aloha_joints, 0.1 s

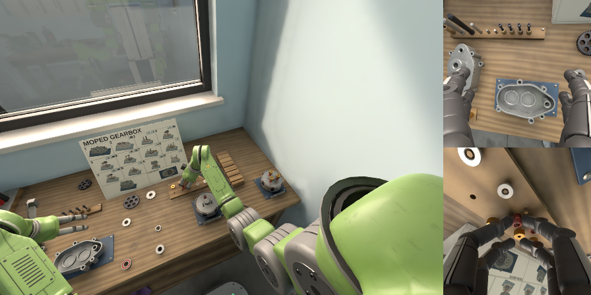R joints -6 16 14 74 165 105 12, 611 -59 38, 25 34 -91, -80 60 0, 10, tips 18 -13 146, 18 13 146, -18 11 146, -18 -11 146. L joints 26 -27 78 66 145 113 -152, 512 393 165, 40 14 -91, 3 -99 -15, 126, tips 18 74 147, 18 -74 147, -18 -74 147, -18 74 147. Torso joints 786. Base. Camera 107 -32 774, 64 -28 -72, -41 -91 0
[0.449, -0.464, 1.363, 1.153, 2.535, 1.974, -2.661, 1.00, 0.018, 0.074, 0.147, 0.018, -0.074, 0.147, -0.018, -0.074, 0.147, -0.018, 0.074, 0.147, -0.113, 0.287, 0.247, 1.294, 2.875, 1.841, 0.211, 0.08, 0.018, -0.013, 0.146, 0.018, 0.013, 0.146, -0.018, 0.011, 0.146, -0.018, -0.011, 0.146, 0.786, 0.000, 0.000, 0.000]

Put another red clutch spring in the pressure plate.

[0.449, -0.464, 1.363, 1.152, 2.535, 1.974, -2.661, 1.00, 0.018, 0.074, 0.147, 0.018, -0.074, 0.147, -0.018, -0.074, 0.147, -0.018, 0.074, 0.147, -0.113, 0.287, 0.247, 1.294, 2.875, 1.842, 0.211, 0.00, 0.018, -0.005, 0.143, 0.018, 0.001, 0.141, -0.018, 0.000, 0.141, -0.018, 0.000, 0.141, 0.786, 0.000, 0.000, 0.000]
